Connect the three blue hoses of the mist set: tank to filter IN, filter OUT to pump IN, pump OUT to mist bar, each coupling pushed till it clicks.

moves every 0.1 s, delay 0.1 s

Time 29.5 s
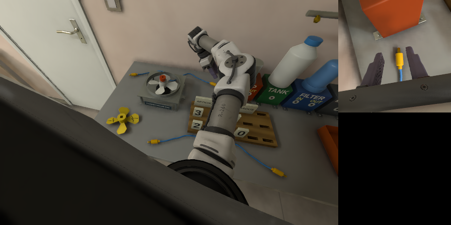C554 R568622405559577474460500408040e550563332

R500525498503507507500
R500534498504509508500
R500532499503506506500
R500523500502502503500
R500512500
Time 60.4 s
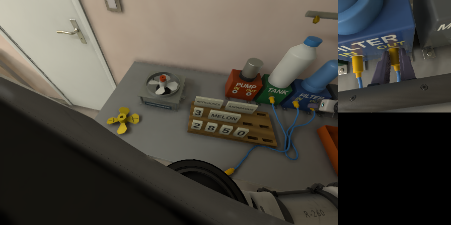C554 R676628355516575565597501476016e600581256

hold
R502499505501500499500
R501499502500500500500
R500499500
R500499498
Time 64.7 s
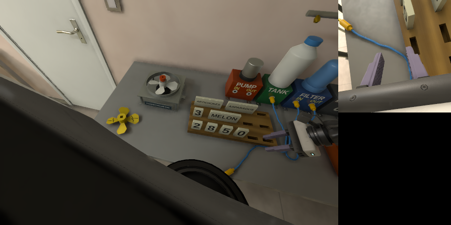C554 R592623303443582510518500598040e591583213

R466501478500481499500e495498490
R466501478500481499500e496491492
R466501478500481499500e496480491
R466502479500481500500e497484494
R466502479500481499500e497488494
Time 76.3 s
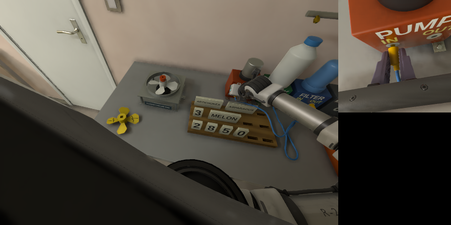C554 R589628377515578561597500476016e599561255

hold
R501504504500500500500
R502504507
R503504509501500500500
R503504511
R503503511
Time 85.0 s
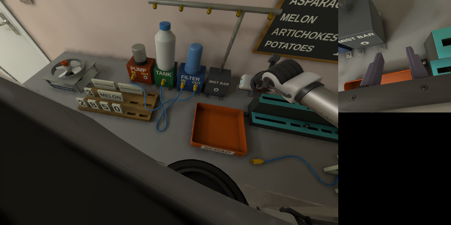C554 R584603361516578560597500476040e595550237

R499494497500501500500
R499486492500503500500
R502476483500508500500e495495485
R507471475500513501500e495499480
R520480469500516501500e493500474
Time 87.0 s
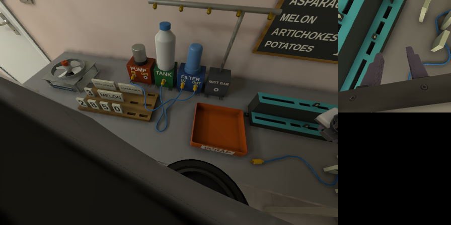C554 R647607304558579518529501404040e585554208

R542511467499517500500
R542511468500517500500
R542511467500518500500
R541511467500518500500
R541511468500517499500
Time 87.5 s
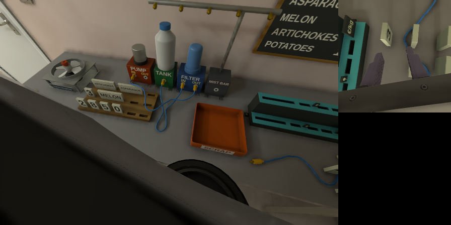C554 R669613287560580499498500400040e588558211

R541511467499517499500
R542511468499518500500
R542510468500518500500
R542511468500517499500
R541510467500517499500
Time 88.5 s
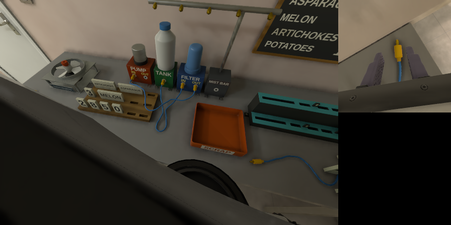C554 R708624255549581467444500417040e598571236

R503500499499501499500
hold
hold
R500506499500501500500
R500514499500502500500
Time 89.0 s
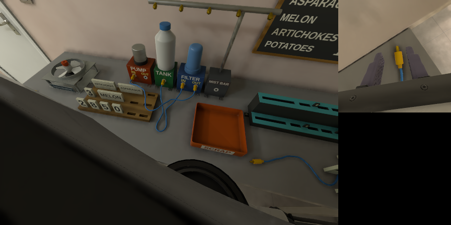C554 R710625255549580465442500419040e599572237

R500524499500503500500
R500528499500503500500
R499526500
R499519500
R500509500
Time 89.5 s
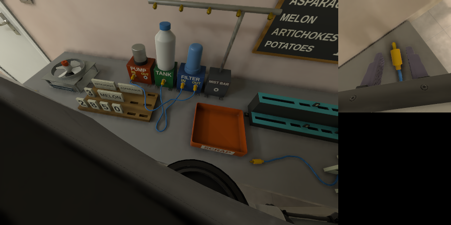C554 R709637254547580463439500421040e599578240

R500503500
hold
hold
R500500500500500500460
hold
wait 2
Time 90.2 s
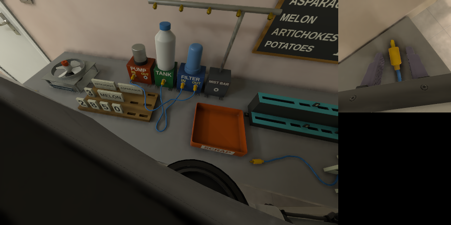C554 R709638254547580463439500421038e599579240

hold
hold
hold
hold
R500492500
R500482500
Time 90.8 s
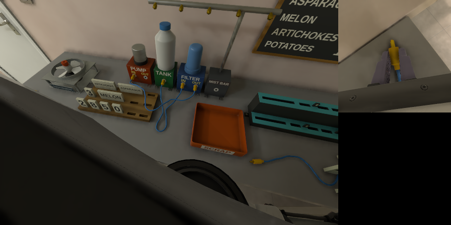C554 R709637254547580463439500421016e599578240

R500466500
R499453501
R497445503500499500500
R495443504500497500500
R492444505500495500500
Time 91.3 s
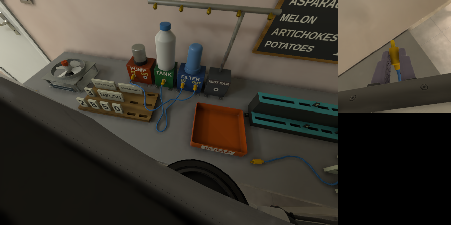C554 R708614255548580464441500420016e598566237

R489445509500493500500
R485448513500492501500
R481451517500492501500
R475456522500492500500
R471460525500491500500
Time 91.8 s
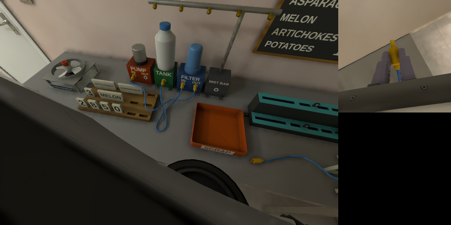C554 R699587263553580471452500412016e593551230

R468462527501491501500
R468463528501492501500e490482491
R468463528500492501500e494490495
R468463528500491500500e498497497
R467465529500491500500e497495498
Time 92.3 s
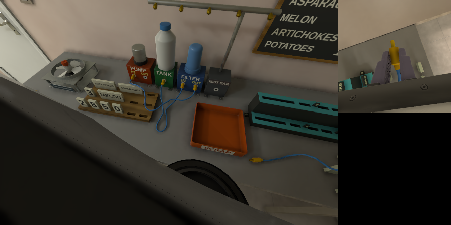C554 R683567277557580480467500406016e589543225

R465468530500492500500e499496501
R462475532500491501500e500500501
R459485533500489501500e500501498
R457496534500487501500
R456505533500485501500
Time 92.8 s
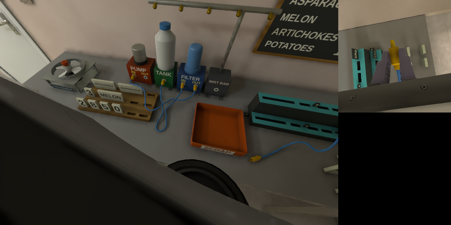C554 R662556294560580491485500401016e588542224

R456513533500484501500
R457517532500484501500
R457519532500484501500
R457520532501484501500
R457519532501484501500
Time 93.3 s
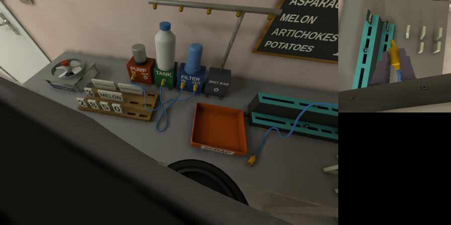C554 R640564310560580508514500401016e589546221

R457519531500485501500
R456519532500484501500
R456519532500484500500
R456518531500484500500
R457519531500484501500
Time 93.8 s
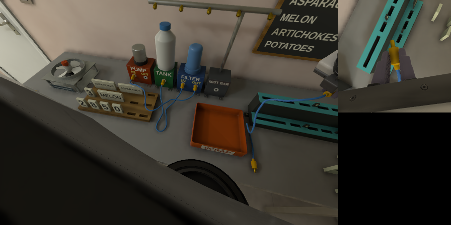C554 R617573327556579525541500409016e592550225

R457519531500484501500
R457519531500484501500
R457520530500485501500
R458523529500484501500
R459527528500484500500
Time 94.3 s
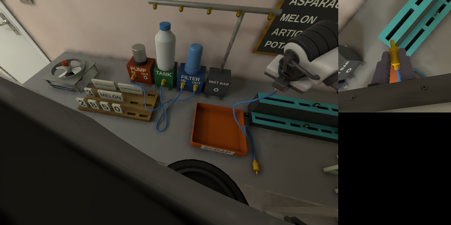C554 R595584343546580539565500424016e596554236

R461530527501484500500
R463534526501484500500
R465536524500484500500
R467539522500484501500
R468540522500484501500
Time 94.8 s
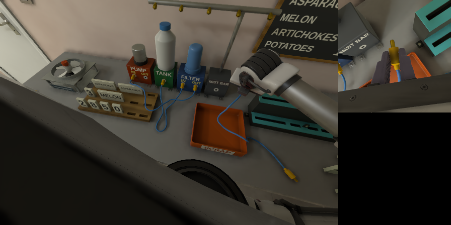C554 R576602356533580550584500445016e599562247

R469541522500484501500
R471541523500485500500
R478540524500485500500
R485537525501486500500
R494528521501490500500
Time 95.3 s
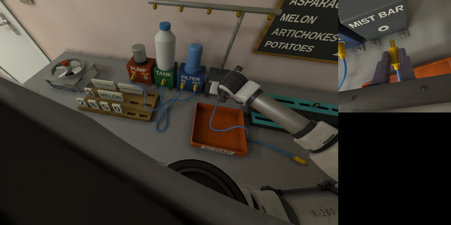C554 R563623369518580557595500470016e600575259

R500518515500495500500
R502508508
hold
hold
hold
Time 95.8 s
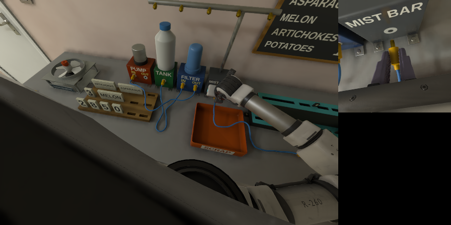C554 R563628373516580558597500474016e600578261

R502498503
R503497506501499500500
R503498508
R503499508
R502499509
R502500509
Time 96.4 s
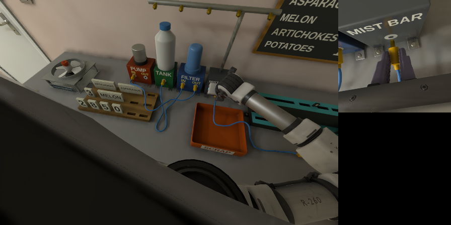C554 R564627376515580559597500475016e600578264

R503500510
R504500512501500500500
R504499512502501499500
R504499512
R504499512503500499500
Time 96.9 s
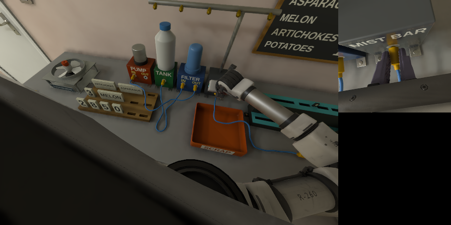C554 R565627381515580558597500475016e599578268

R504499510
hold
hold
hold
R502499504501500500500
R502499502500500500500
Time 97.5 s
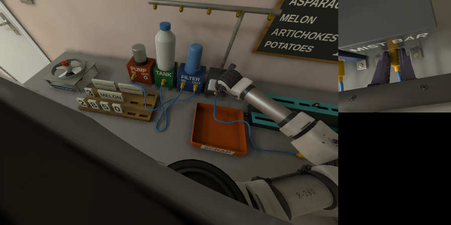C554 R565627382515580558597500475016e599578268

R501499499
R500499498
R500499497
hold
hold
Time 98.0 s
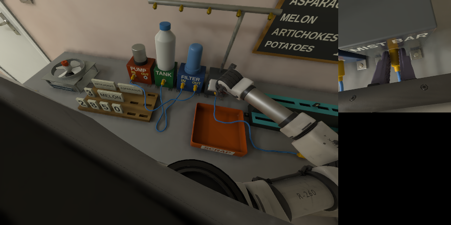C554 R565627381515579559597500475016e599578267

R500499497499500500524
hold
hold
hold
R500500499
hold
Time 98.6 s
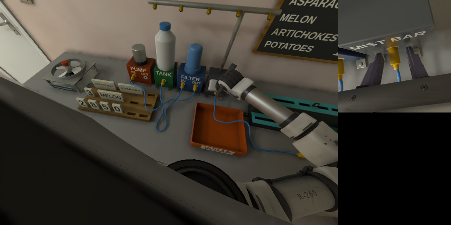C554 R565627381515580558597500475040e599578267

hold
hold
R500494498500502500500
R501488494500504500500
R508483485500509500500
R516483476499515500500
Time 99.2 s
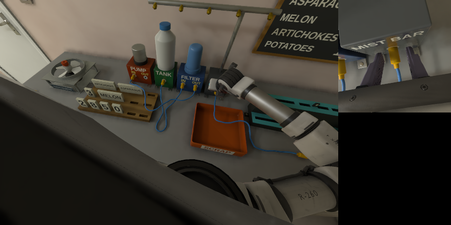C554 R566624379517580557596500472040e599576265

R523488471499518500500
R527494469499519500500
R529499468499519500500
R530501468499520501500
R530502468499520501500
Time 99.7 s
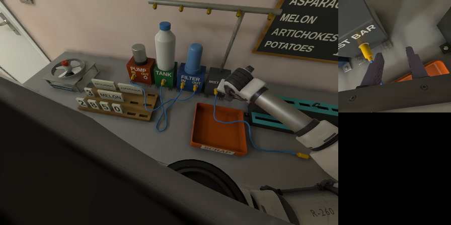C554 R579619363534581548582500442040e600573253

R530502469499520500500
R530503469499519500500
R531503468499519500500e498495479
R530503468499520501500
R530502468499520501500
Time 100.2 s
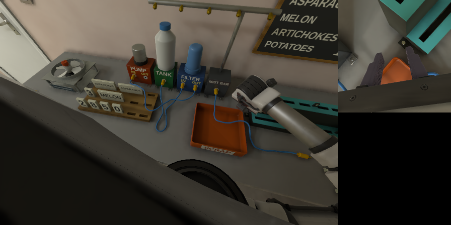C554 R594621346548581533556500417040e599572242

R530502468499520500500
R530503468499520500500
R530502468499519500500
R529502468500519501500
R530502468500520501500
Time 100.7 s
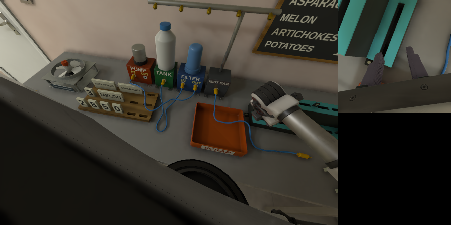C554 R610622330555582514524500403040e598572232

R529503468499520501500
R529503468499519500500
R529503468500519500500
R529502468500520501500
R529502468500520501500
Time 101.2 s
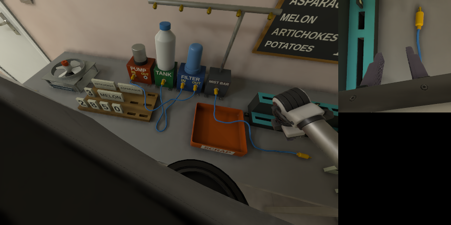C554 R625623313555583494489500401040e596573225

R528502469500519500500
R526502471500517500500
R520502479500513500500
R513501486500509500500
R506501493
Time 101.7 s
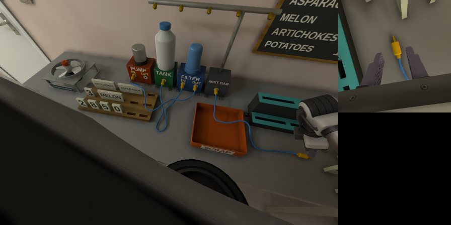C554 R638624299550584479460500408040e595574222

R502500498
hold
hold
hold
R501505500500498500500
R503512501500495500500
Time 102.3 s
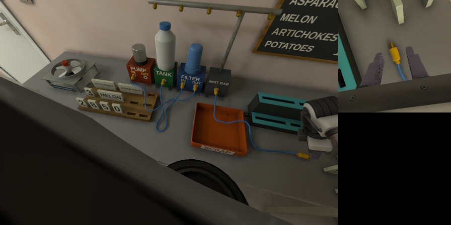C554 R639625298550584478458501409040e595574221

R504522501500491500500
R505528501500490500500
R503526501500493500500
R501519500
R500510500
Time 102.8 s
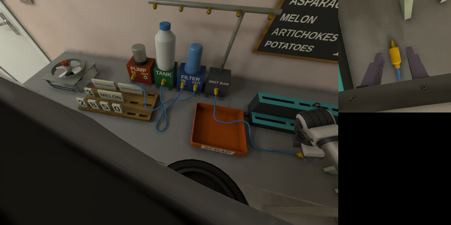C554 R641636298552584484470500405040e594580219

hold
hold
hold
R500500500500500500460
hold
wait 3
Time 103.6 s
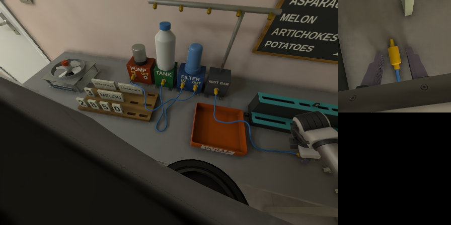C554 R641638298552584484470500405026e594580219

hold
hold
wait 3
R500492500
R500482500
R498467502500498500500
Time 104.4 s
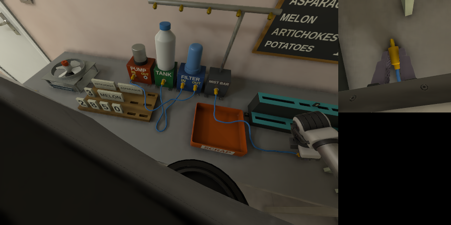C554 R641636298552584484470500405017e594578219

R494457505500496500500
R489451510500492500500
R483452515500488500500
R477456520500487500500
R472461524500487500500
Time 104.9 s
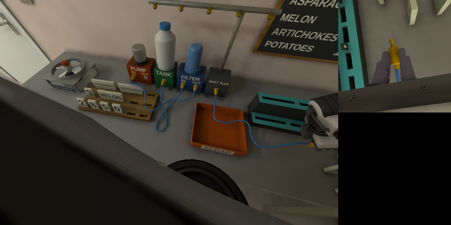C554 R635613303554584491483500401017e593566219

R468466527499486501500
R466469529500486501500
R464470530500486500500
R464470529500487500500
R465470529500487500500
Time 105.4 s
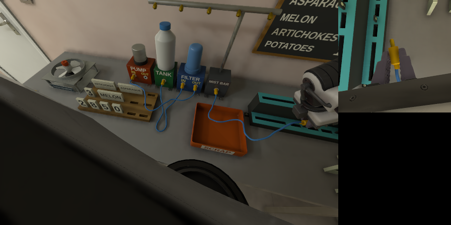C554 R618595317555584504508500400017e594557227

R465471530500487501500
R465471530500486500500
R465470529500486500500
R464470529500486500500
R463472530500487501500
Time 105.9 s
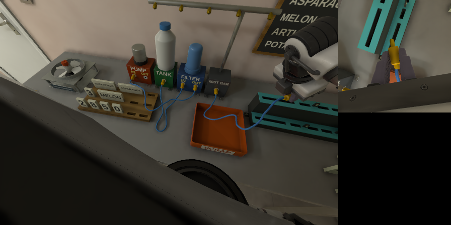C554 R599579333552584517532500405017e595549240

R461477530500487500500
R459482529501487500500
R455491528501487500500e499494533
R453499527500487501500
R452508526500488500500
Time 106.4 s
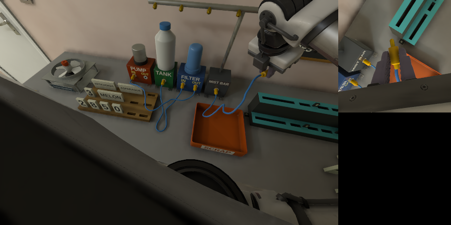C554 R577571348546584529554500416017e594543257

R453514524500489500500
R452518522500489500500
R453521520500488501500
R453521520500488501500
R453521520500488501500
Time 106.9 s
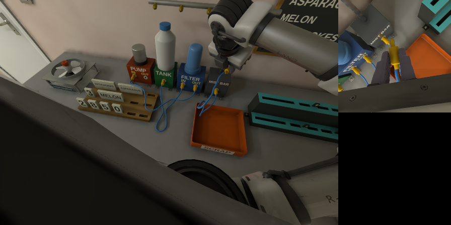C554 R552579360539584538570500429017e591543275

R453521521500489500500
R453521521500489500500
R453520521500488500500e486508539
R453520520501488501500
R453521520501488501500
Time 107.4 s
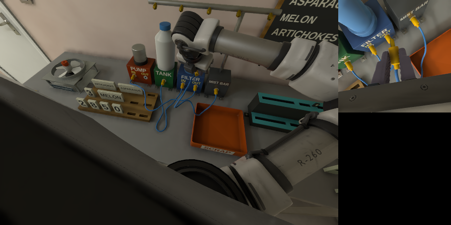C554 R528590371531584545583499445017e583545295

R453521521500489500500
R453520521500488500500
R453520520500488501500
R453521520500488501500
R454523520501489500500
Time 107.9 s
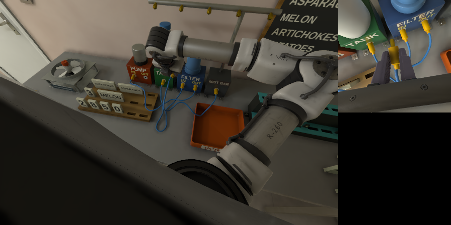C554 R503600382520584550593500463017e571550314

R454525519501491500500
R454526518500493501500
R455529517
R457531516
R459532515501500500500
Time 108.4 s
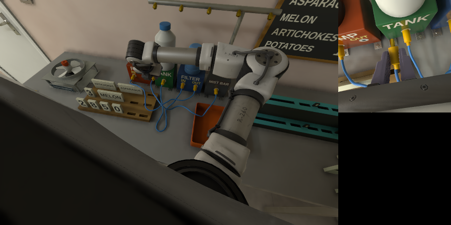C554 R479615391513584552597500475017e553558330

R463531515
R477524514
R492516511
R500508506
hold
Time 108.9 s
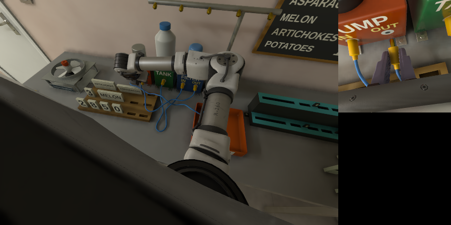C554 R466627398514584553597500475017e542564336

hold
hold
R498499503
R496499505
R497500506
R499500506
